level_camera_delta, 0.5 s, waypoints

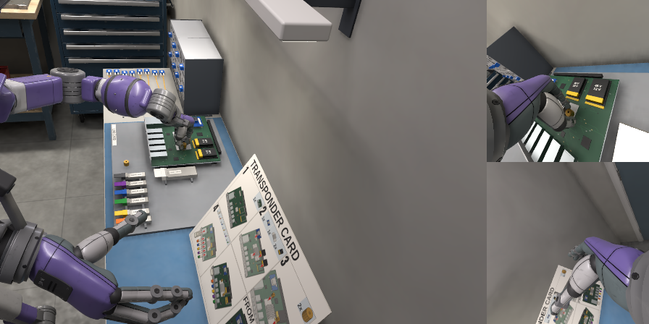R -60 401 309, 72 27 64, 57 30 -76, 96, tips 15 -12 123, 21 106 124, 4 106 125, -13 107 122. L -110 760 1044, 0 100 0, -41 0 -91, 8, tips 15 -30 124, 15 -64 125, 6 -43 74, -10 -40 65. Base. Camera 815, 7 61 79, 99 -11 0

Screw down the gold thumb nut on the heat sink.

R500500500 L500499500500502500492t503475491i504524490m500499498r500500498
